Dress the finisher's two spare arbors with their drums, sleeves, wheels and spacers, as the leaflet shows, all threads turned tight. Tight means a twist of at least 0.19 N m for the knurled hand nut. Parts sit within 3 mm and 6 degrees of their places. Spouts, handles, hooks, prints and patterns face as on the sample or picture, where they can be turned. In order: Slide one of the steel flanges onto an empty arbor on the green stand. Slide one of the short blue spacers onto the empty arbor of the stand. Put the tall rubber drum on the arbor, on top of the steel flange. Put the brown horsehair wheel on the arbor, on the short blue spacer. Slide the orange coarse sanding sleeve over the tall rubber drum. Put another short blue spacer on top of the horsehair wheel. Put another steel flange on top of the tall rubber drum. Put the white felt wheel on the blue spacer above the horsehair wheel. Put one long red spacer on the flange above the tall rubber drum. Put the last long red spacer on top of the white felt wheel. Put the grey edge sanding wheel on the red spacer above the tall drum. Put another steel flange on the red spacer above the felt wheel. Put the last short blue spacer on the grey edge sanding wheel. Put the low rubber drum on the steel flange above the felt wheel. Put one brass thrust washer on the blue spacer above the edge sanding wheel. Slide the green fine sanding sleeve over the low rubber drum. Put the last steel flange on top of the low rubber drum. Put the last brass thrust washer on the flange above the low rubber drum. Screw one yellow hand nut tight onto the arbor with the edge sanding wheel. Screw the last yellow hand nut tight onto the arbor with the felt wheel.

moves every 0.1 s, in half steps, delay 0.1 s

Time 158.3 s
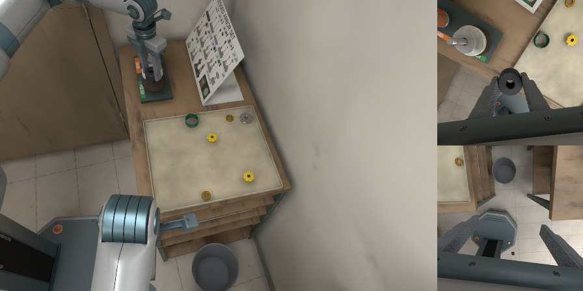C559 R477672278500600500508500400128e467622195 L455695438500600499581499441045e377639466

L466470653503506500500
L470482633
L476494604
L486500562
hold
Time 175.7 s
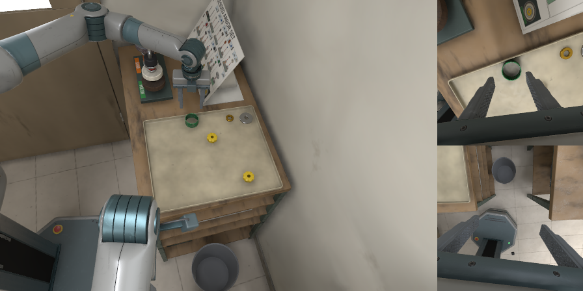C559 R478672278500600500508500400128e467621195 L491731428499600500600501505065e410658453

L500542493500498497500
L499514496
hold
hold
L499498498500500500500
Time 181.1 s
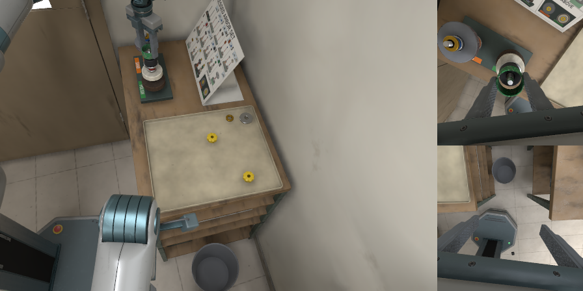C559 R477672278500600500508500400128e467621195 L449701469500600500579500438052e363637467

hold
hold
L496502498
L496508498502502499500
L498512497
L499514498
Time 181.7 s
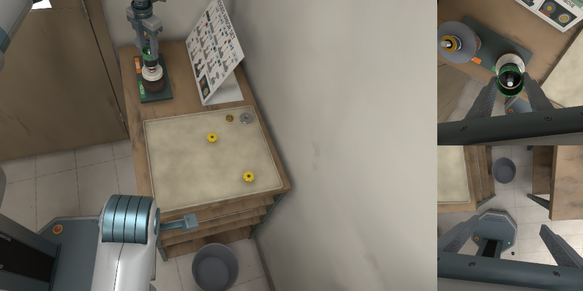C559 R477672277500600500508500400128e467621195 L449702468500600500578500438052e363637467

L499518498
L497526500
L499534498
L499538498
L499538498
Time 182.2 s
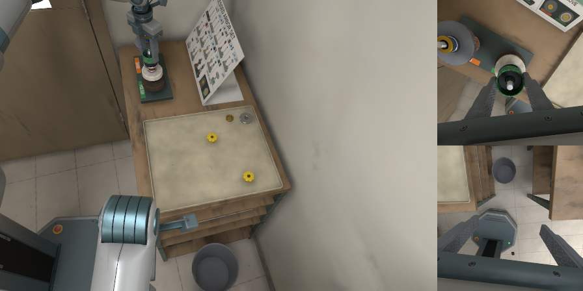C559 R477672277500600500508500400128e467621195 L449707468501600500578500437053e363637467

L496536498
L496526498
L496516498
L499508498500500503500
L499500498
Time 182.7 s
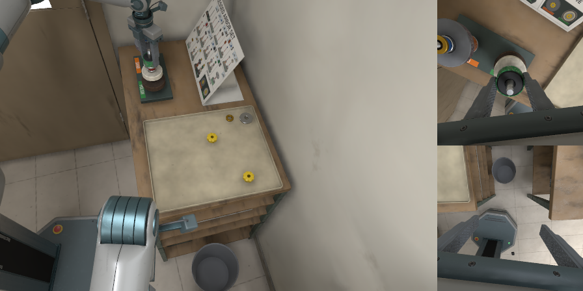C559 R477672277500600500508500400128e467621195 L449711468501600501578500438054e363638467

hold
L496498498500500500500
hold
hold
L498498497500500500513
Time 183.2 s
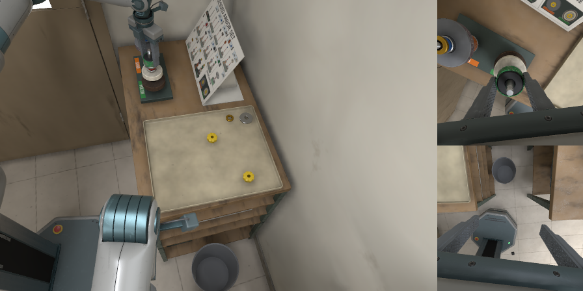C559 R478672278500600500508500400128e467621195 L449711468500600500578500438054e363638467

hold
hold
hold
L499492498
L499472498
L502444499
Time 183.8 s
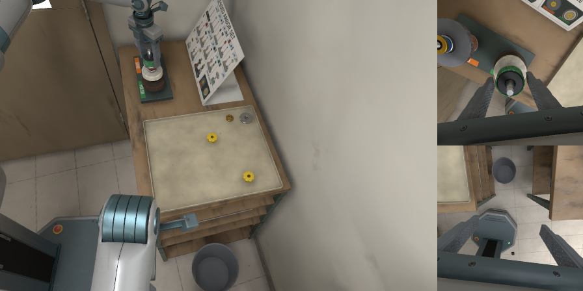C559 R477672278500600500508500400128e467621195 L449711468500600500578500438067e363638467

L506406495
L521382492502500499500
L561404478505502496500
L605444464510504493500e606518492
L636490453515504489500e624522484
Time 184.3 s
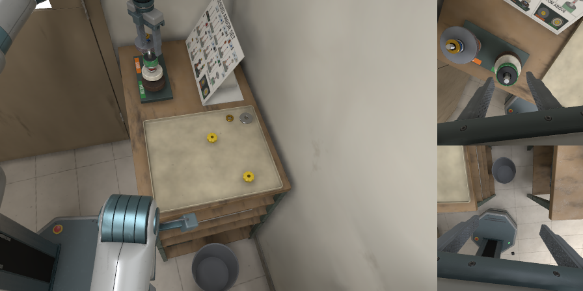C559 R477672277500600500508500400128e467621195 L453694468501600501578500437067e367638467

L651516450518504487500
L651536450518506484500
L650546451518506484500
L645554451518506484500
L645558451518506484500
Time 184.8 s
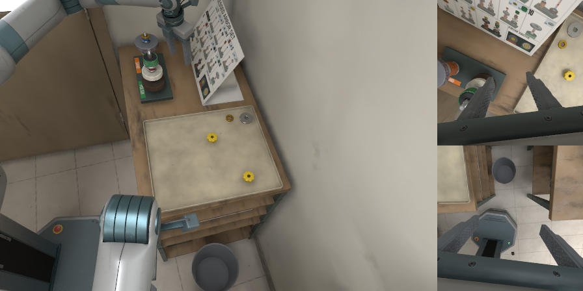C559 R478672277500600500508500400128e467621195 L483697458510599512576500435067e393643462

L645564451517506483500
L644566453519506481500
L642570454519506481500e603540435
L640572455519506481500
L638576455517506483500
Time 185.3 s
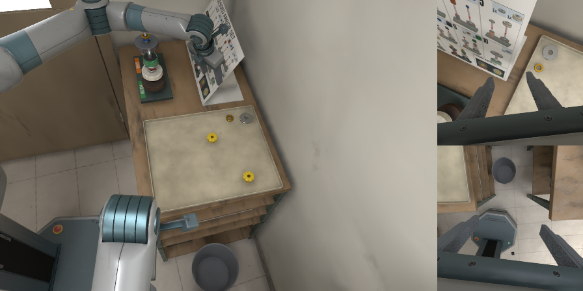C559 R478672277500600500508500400128e467621195 L513710449521595523573501432067e416652451

L636580456517506483500
L631584456517506483500
L621588459515506484500
L596584465511504487500
L567572476
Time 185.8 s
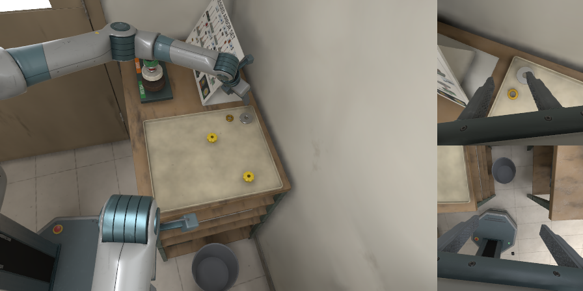C559 R478672277500600500508500400128e467621195 L542727440532589532570501429067e436661433

L535548487504502495500e535520450
L514526495
hold
hold
hold
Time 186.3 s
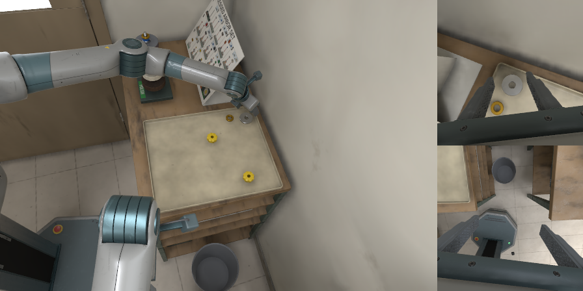C559 R477672277500600500508500400128e467621195 L551737437535587535570500428067e443665423

hold
hold
hold
L494498499
hold
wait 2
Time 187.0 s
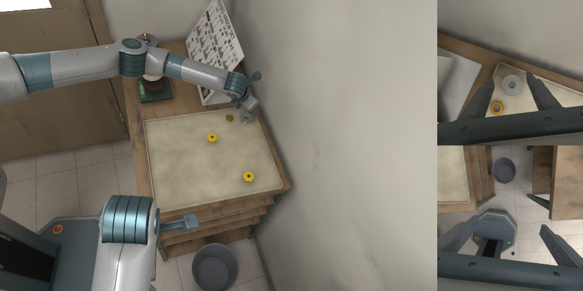C559 R477672277500600500508500400128e467621195 L551737437535587534569500428067e443665424

L498520501
L501544502
L501566502
L500568500
L497558500
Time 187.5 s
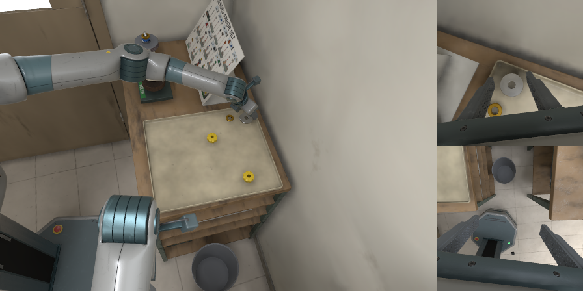C559 R477672277500600500508500400128e467621195 L552745437535587534569500428067e444668421

L497540500
L497522500
hold
hold
hold
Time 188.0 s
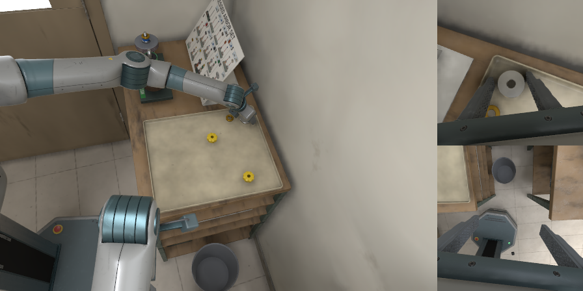C559 R477672277500600500508500400128e467621195 L552752437535587534569500428067e444673418

L497496500502500499482
hold
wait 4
L498492497
L498472497499500498500
L496444498
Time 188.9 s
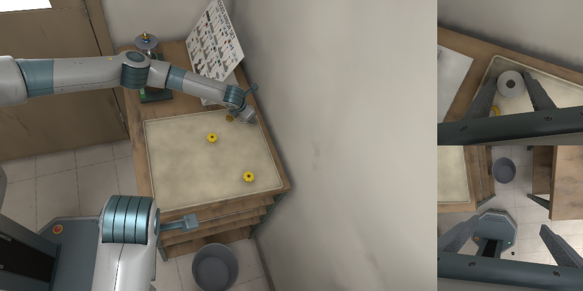C559 R478672277500600500508500400128e467621195 L552752438536587535569500428057e444673418

L487404502499498498500e488456538
L471374508e478442555
L446360514500496500500e460438574
L420362523e442442587
L397374532500496500500e421450595
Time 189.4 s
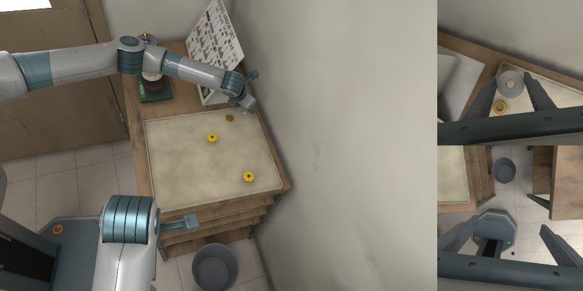C559 R478672277500600500508500400128e467621195 L548734439536586535570499429057e439664428

L381388537500494500500e409454593
L369400541e401458589
L363408543500494503500e398454581
L359418543500494503500
L354424544500494503500
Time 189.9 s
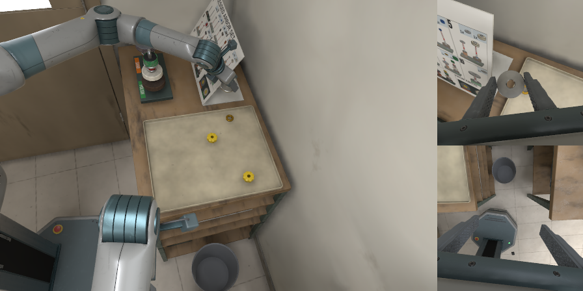C559 R477672278500600500508500400128e467621195 L525711446536586536573499431057e419654449

L351430544498494501500
L350434545498494501500
L346440547498494501500
L345446546501494502500
L344452547501494502500
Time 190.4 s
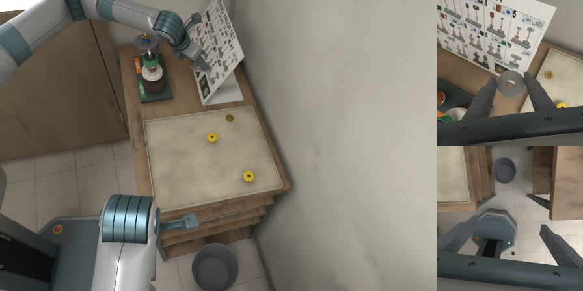C559 R477672278500600500508500400128e467621195 L495697456534586537575499434057e393646462

L344460547501494502500
L342468548498494501500
L345478546498494501500
L369496538
L402510529e404474493
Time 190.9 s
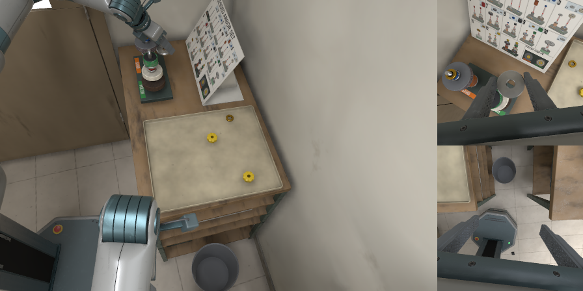C559 R477672278500600500508500400128e467621195 L463689466532586539578499437057e360635467

L442516515e445486493
Le476498498
hold
hold
hold
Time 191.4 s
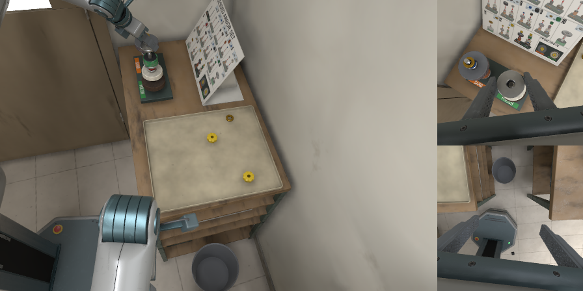C559 R478672277500600500508500400128e467621195 L450692470532587539578499438057e346632466

hold
hold
L498510497501500502500
L499524498
L499534498
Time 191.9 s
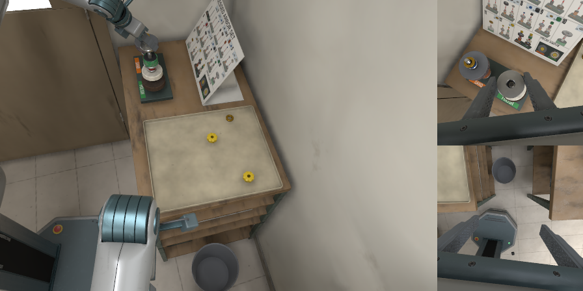C559 R477672278500600500508500400128e467621195 L450692470531587539578499438057e346632466

L499534498
L498532497
L495532496
L498528497
L498524497
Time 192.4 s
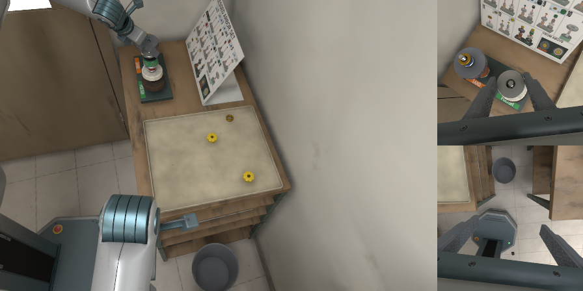C559 R477672278500600500508500400128e467621195 L450700470531587539578500438057e347632466

hold
hold
hold
hold
L499498498500500500510
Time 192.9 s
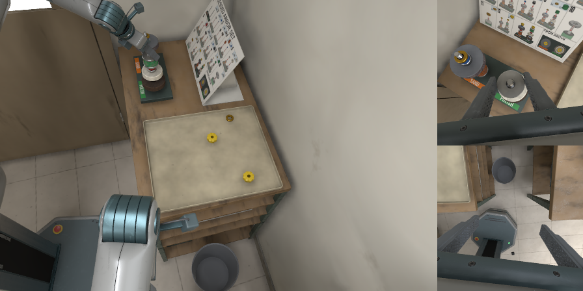C559 R478672278500600500508500400128e467621195 L450703470531587539578500438057e348632466

L499498498500500500508
hold
hold
L498484497
L496462498
